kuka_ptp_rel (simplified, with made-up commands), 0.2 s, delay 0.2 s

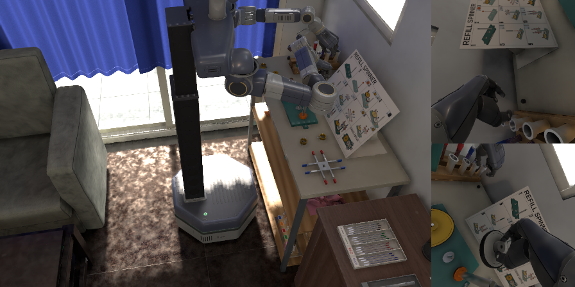R joints 20 85 -89 104 46 -86 58, 492 -25 991, 9 -24 -97, 93 36 0, 12, tips 15 28 124, 15 65 125, 7 45 63, -10 42 56, -22 42 51. L joints 49 67 -75 76 68 -53 -47, 645 242 947, 40 24 -89, -51 86 0, 20, tips 15 -23 124, 15 -72 125, 6 -44 74, -10 -40 66, -21 -39 60. Torso joints 591. Base. Camera -152 -1248 2069, 9 65 -75, 99 -15 -2

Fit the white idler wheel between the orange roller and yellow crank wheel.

R: PTP_REL {A1 -5.93, A2 -3.54, A3 -2.50, A4 -1.18, A5 -3.29, A6 -5.23, A7 9.07}
R: GRIP(0.0)
L: PTP_REL {A1 -0.07, A2 -0.12, A3 -0.09, A4 -0.08, A5 -0.13, A6 0.13, A7 0.01}
L: GRIP(19.8)
SET_torso({t1 1.4})
